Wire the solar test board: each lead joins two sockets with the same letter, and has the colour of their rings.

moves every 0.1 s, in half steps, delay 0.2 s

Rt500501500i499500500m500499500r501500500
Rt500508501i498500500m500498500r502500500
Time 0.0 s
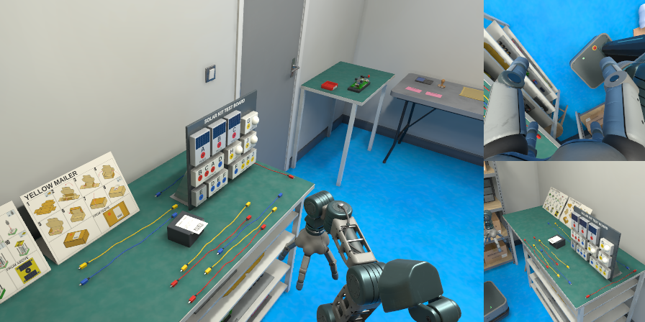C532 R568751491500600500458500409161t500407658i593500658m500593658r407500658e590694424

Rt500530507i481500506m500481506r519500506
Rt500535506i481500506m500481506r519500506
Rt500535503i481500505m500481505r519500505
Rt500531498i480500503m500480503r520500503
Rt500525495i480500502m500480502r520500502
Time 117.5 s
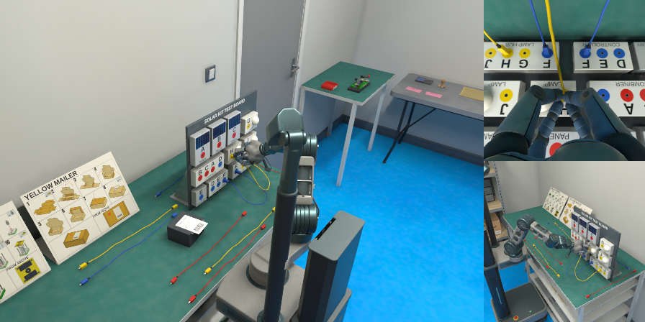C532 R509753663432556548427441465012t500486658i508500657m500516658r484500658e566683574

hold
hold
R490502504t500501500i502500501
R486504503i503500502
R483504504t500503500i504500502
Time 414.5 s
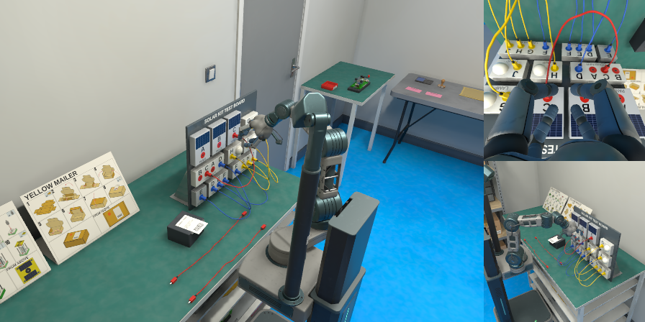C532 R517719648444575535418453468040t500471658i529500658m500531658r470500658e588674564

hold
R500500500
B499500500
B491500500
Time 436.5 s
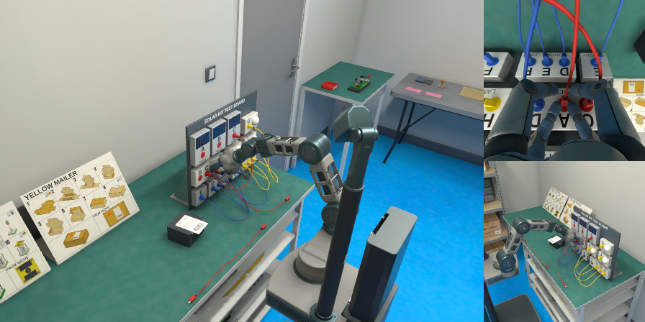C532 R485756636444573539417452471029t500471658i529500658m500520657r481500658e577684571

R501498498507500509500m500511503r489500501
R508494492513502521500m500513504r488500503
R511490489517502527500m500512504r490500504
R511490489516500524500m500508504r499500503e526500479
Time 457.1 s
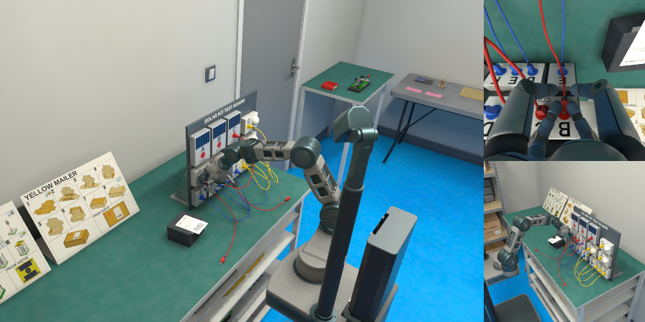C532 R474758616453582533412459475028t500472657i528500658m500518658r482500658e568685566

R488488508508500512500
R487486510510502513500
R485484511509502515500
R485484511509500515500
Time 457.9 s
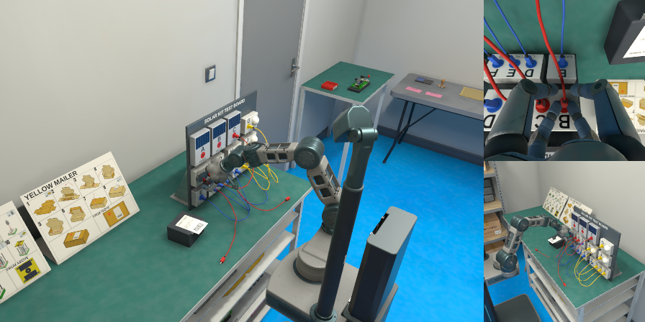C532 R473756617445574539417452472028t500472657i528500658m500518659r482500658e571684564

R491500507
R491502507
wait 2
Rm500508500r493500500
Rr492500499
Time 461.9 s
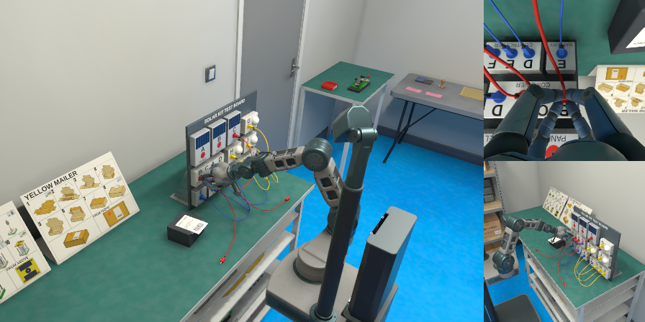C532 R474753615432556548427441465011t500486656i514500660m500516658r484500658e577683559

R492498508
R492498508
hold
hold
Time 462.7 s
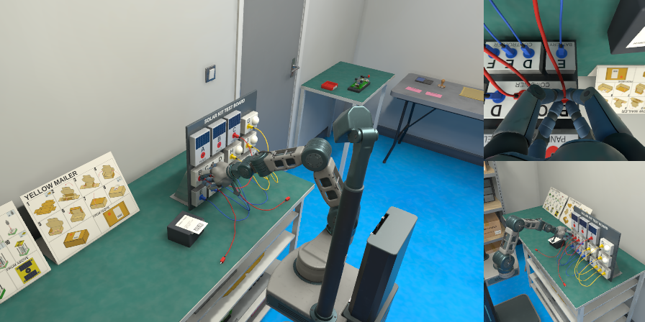C532 R474753616433557547427442465012t500485658i514500661m500516658r484500658e576683559

R481498514t500504499
R478500517t500505494
R478500517503500503500
Rt500502497
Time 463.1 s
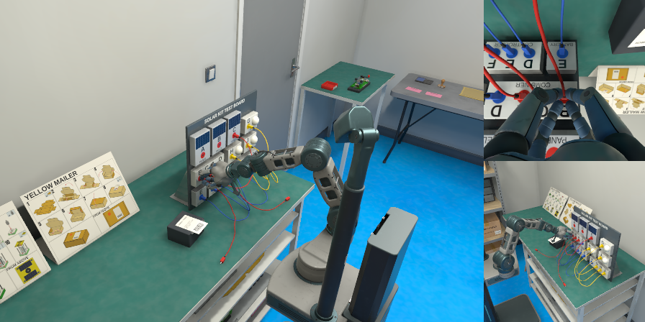C532 R474753616433558547426442466012t500485661i515500661m500516658r484500658e575683560

Rt500504496
Rt500507496
Rt500509495
Rt500513495
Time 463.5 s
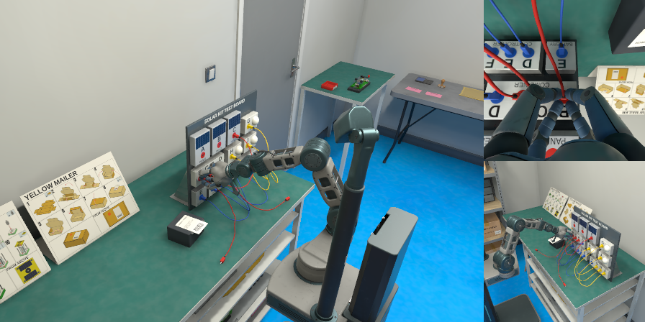C532 R473753616433557547426442465014t500483658i515500660m500516658r484500658e575684560

R486498514t500516495
R489496511
R495494507
R502496501
R505496498
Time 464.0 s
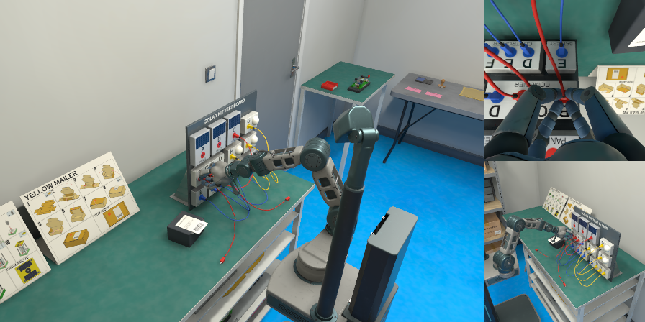C532 R473753616433557547426442466013t500484659i516500661m500516658r484500658e575683560

R505496498t500502498
Rt500500497
Rt500501496
Rt500503496
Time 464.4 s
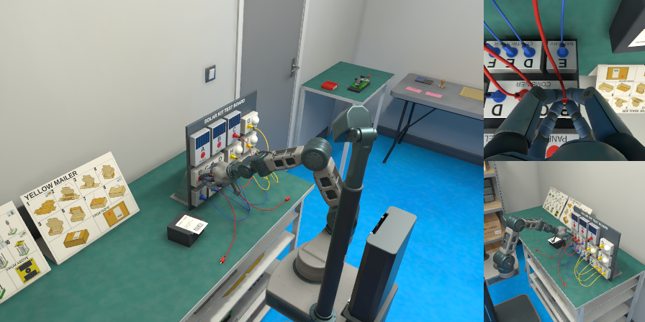C532 R474753616432556548427442465011t500486659i515500661m500516658r484500658e577683559

Rt500505497
Rt500507498
Rt500497499i508500500m500508499r492500499
Rt500490497
Rt500490497i508500500m500508499r492500499
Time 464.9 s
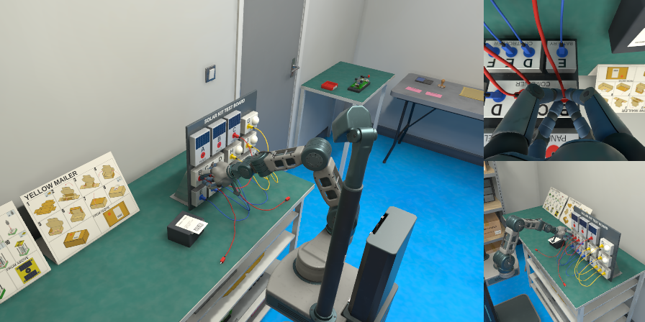C532 R474753616432556548427442465012t500485656i514500661m500516658r484500658e577683559

R501502498t500488500i508500500m500510501r490500501
Rt500494503i508500499
Rt500498503i507500499
Rt500501502i503500498m500502500r498500500
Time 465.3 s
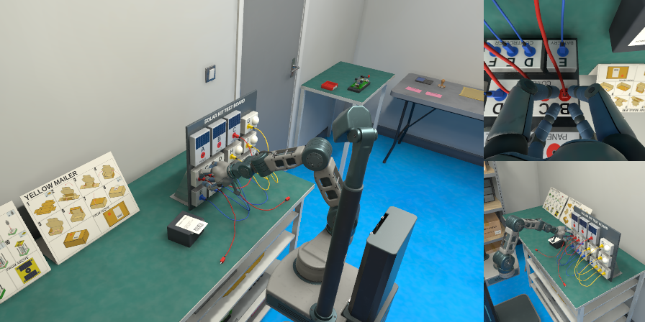C532 R474752616432556548427441465033t500474654i523500661m500526657r475500657e577683559

Ri500500498
hold
hold
R511490489499496497500
R524478480496492494500
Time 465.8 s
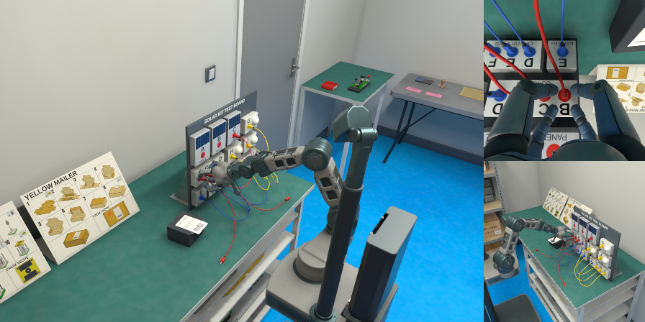C532 R474752616432556548427441465040t500472657i528500658m500530657r470500657e577683559

R538466466493486491500
R546460457492482488500
R549458445492476484500
R550462438491472481500
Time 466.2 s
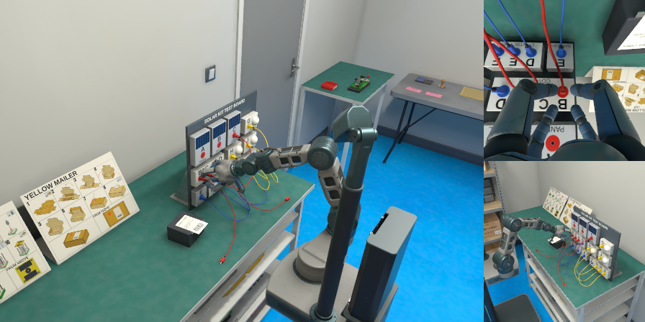C532 R479749612432559543427443462040t500472657i528500658m500530657r470500657e583680557

R543472438491470481500
R534484439491468479500
R525494441493468480500
R518502442495466481500
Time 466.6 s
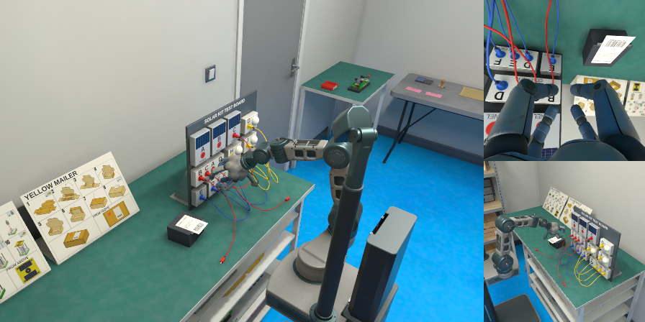C532 R489741599433570527428449452040t500472657i528500658m500530657r470500657e595676553

R514508445495466481500
R512512446495466481500
R509516447497468481500
R509518447499468482500
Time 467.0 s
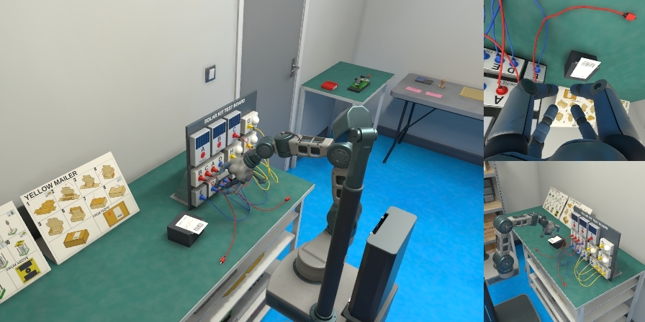C532 R494741586440579509435457438040t500472657i528500658m500530657r470500657e597675553

R508520449501466481500
R507522451501466481500
R505524452503468482500e472508504
R505526452502468484500
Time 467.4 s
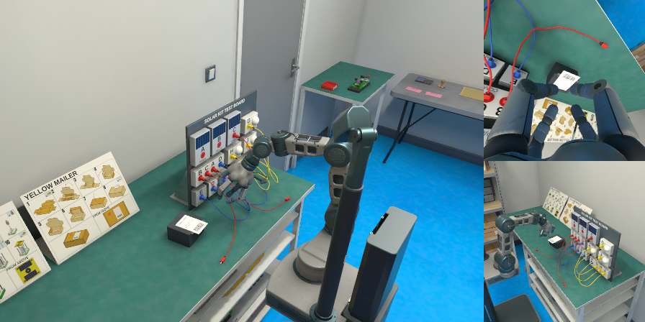C532 R496745575450587496446465423040t500472657i528500658m500530657r470500657e594675555

R505528452505468483500
R503528458505468483500
R501528457507468483500
R501530457507468483500
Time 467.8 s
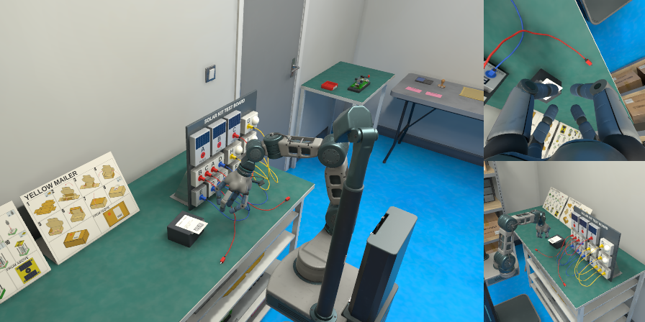C532 R498751565464592488462473412040t500472657i528500658m500530657r470500657e589676556

R497532460510468482500
R496532464511470483500
R496532464513470484500
R496534464513470484500
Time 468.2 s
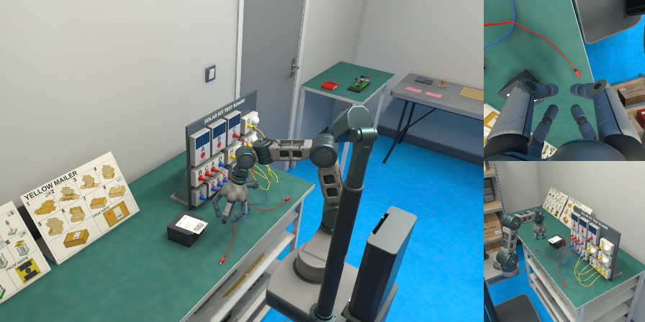C532 R498757556479597486481482403040t500472657i528500658m500530657r470500657e581677556

R493540469513470484500
R494546474514468486500
R494552478513468490500
R496558483511468494500
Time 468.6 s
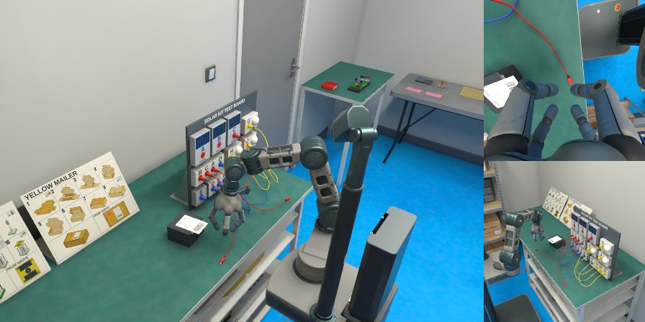C532 R497765549493599492501492400040t500472657i528500658m500530657r470500657e571679555

R498560490509468495500e469518485
R500558496506470496500e475520487
R501548498503478499500
R500534500502484501500
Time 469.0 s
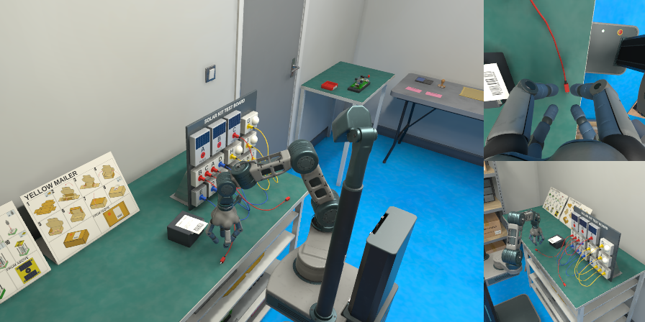C532 R497777546500600500525500403040t500472657i528500658m500530657r470500657e562682552

R500518500
hold
R500502500500500500500
hold
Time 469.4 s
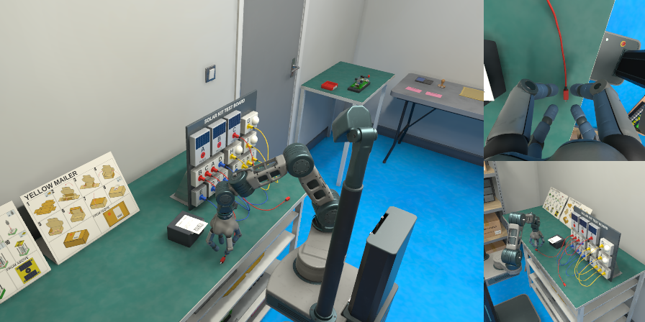C532 R497784545501600501537501407040t500472657i528500658m500530657r470500657e559685551

hold
hold
R503524499
R505548498
R503552497
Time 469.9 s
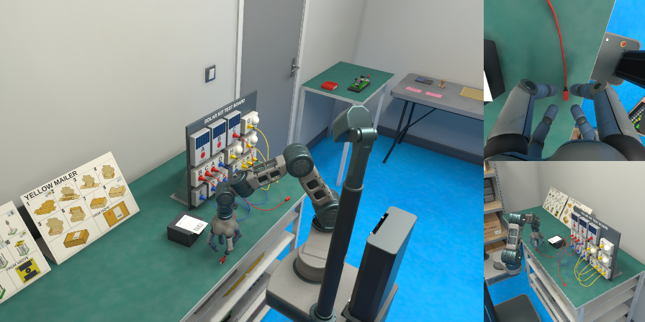C532 R497785545501600501537501407040t500472657i528500658m500530657r470500657e559685551

R503540499
R500526500
R500516500
R500508500
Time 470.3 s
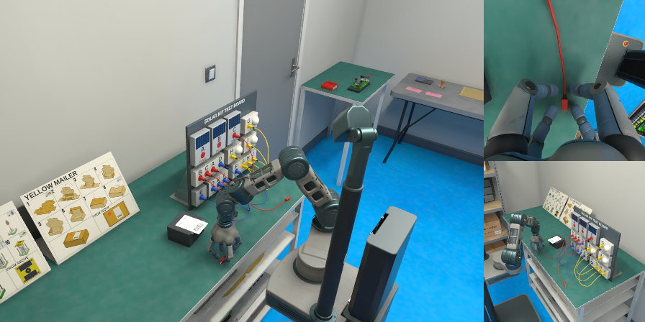C532 R497795545501600501537501407040t500472657i528500658m500530657r470500657e555687550

hold
R500498500
hold
R500498500
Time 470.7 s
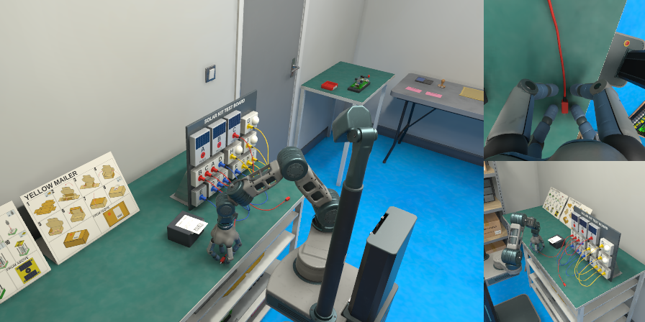C532 R497796545501600501537501407040t500472657i528500658m500530657r470500657e554688550

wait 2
Rm500493501r507500501
hold
Rm500493501r507500501
Rm500491499r509500499
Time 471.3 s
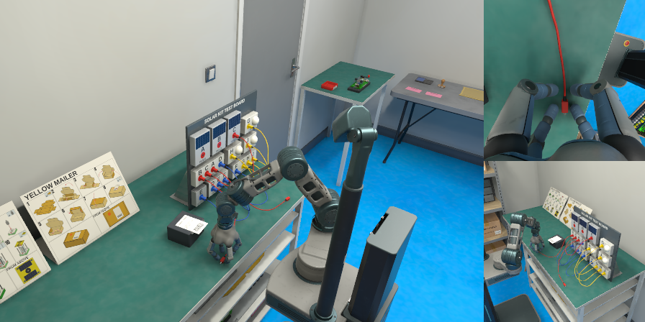C532 R497796545501600501537501407037t500472657i528500658m500527658r473500658e555688550

Rm500492499r508500499
Rr506500499
Rm500491498r509500498
Rm500488497r512500497
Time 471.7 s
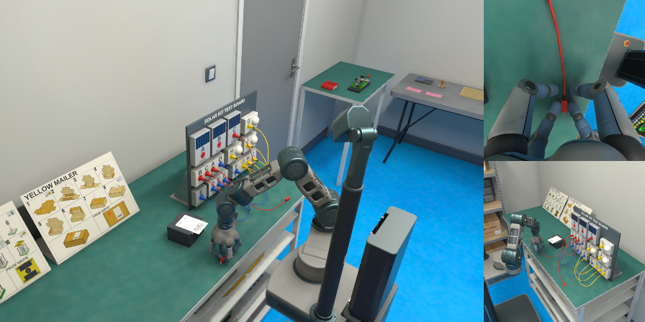C532 R497796545501600501537501407030t500472657i528500658m500520659r480500659e555688550

Rm500488496r513500496
Rm500485494r515500494
Rm500483492r516500492
Rr515500493
R501498503
R502480505492506503500
R501458507485514509500
R504438510485522509500
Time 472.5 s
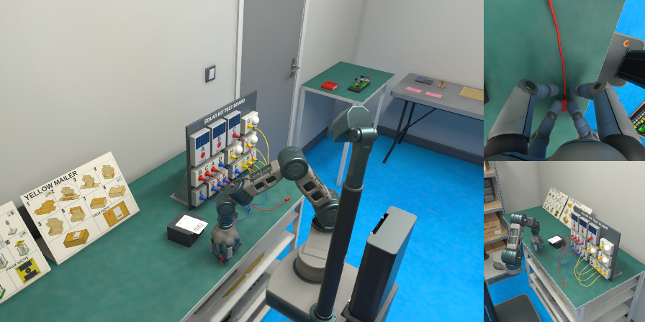C532 R497795545501600501537501407028t500472657i528500658m500519660r482500660e555688550

R506426511486528507500
R506416516489530506500
R510410524489530506500e559480509
R514408530489528506500e564482507
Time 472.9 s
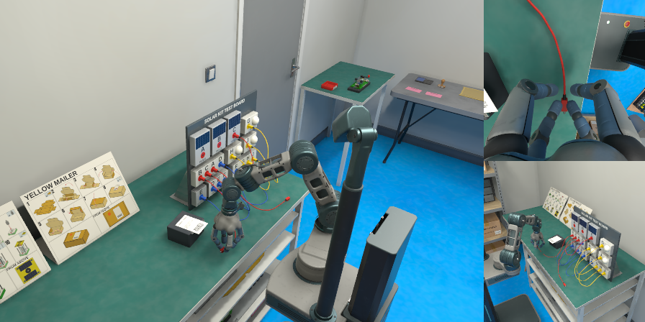C532 R498782547493599491520493402028t500472657i528500658m500519660r482500660e564683554

R517410533488528508500
R518414540488526512500
R522418546488526514500
R527422548488526514500
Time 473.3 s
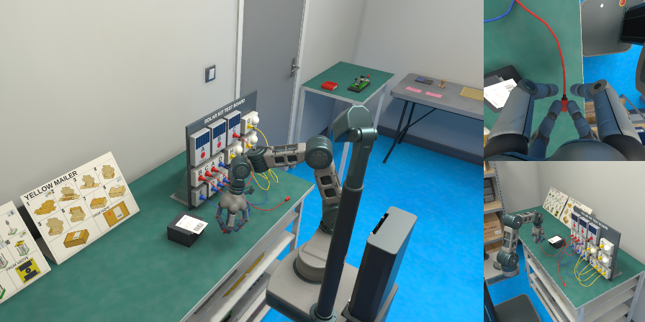C532 R501763553485598486500485401028t500472657i528500658m500519660r482500660e577679556

R529424551488526514500
R531428556488526514500
R534432560490526513500
R534438564492528514500
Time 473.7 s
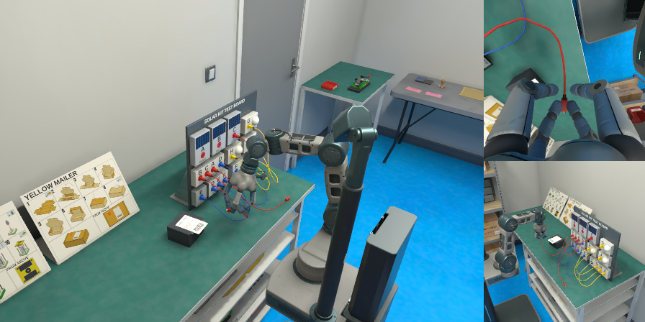C532 R506746564471594482483476404028t500472657i528500658m500519660r482500660e590676556

R532442568492528514500
R533446572493528512500
R530452578495530511500
R524460582496530509500
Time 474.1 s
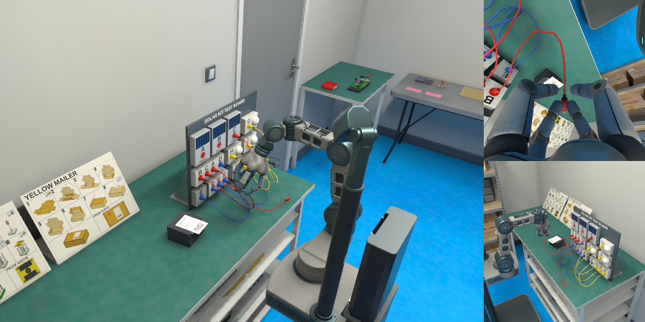C532 R513732577457589484467468411028t500472657i528500658m500519660r482500660e599675556

R521466585497530507500
R514474590500530506500
R509480593500530504500
R502490594501532503500
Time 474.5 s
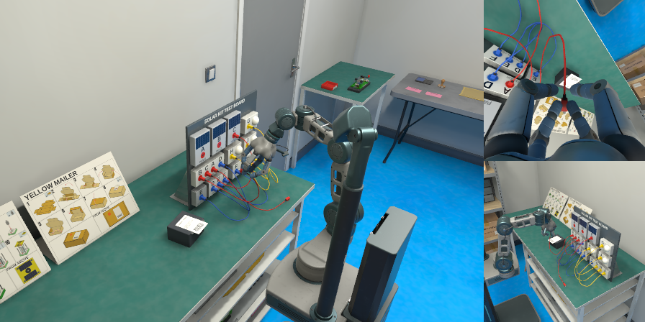C532 R518724595449586492451463421028t500472657i528500658m500519660r482500660e601675558

R493498595501532503500
R480506589501530503500e480514537
R468514586500530500500
R458524580501532498500
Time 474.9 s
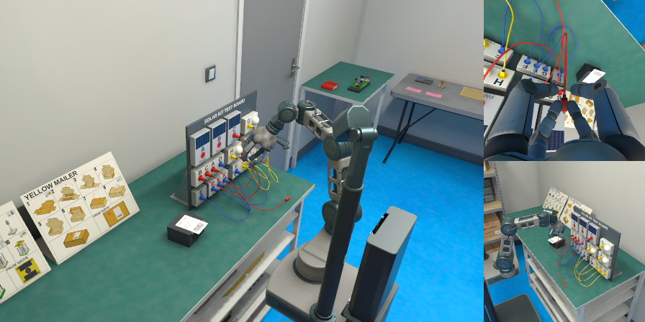C532 R518722615447585504435462434028t500472657i528500658m500519660r482500660e598676565

R446526571501532498500
R445524555502532496500
R447520545502532496500
R451516534502532496500
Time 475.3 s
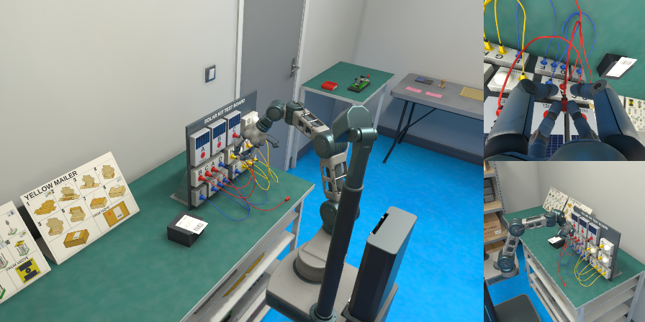C532 R509727632450585514422462450028t500472657i528500658m500519660r482500660e591679572

R458510528502530496500
R466508520501528498500
R473506513501524498500
R482502506502514501500
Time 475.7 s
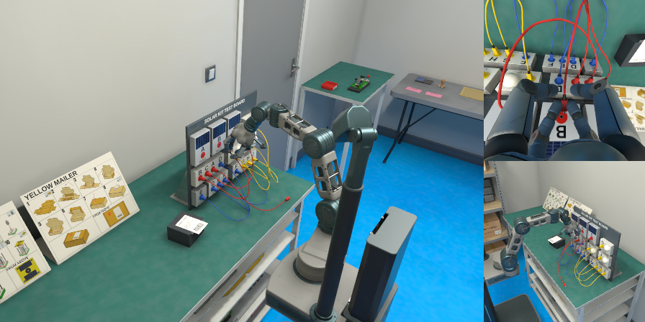C532 R500730639456587524412464469028t500472657i528500658m500519660r482500660e581681575

R492500503502506501500
hold
hold
hold
